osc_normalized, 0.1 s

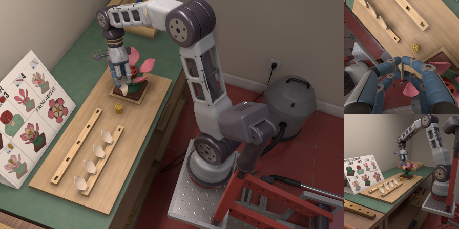R 712 -158 196, -27 29 -92, 63 -66 -40, 0, tips 18 -7 146, 18 7 146, -18 7 147, -18 -7 146. Base. Camera 357 687 1147, 11 -62 -78, -96 -28 9

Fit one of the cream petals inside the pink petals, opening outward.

[-0.002, -0.129, 0.047, -0.012, -0.007, -0.232, 1.00, 0.000, 0.000, 0.000, 0.000, 0.000, 0.000, 0.000, 0.000, 0.000, 0.000, 0.000, 0.000, 0.000, 0.000, 0.000]
